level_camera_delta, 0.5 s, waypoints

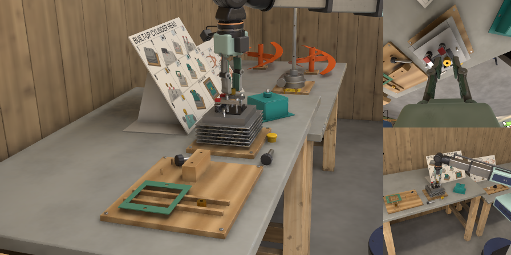R 87 315 1255, 0 100 0, 75 0 66, 25. Base. Camera 446, -1 32 95, 100 4 0

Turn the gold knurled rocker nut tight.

R500500500500386500500 B500500500
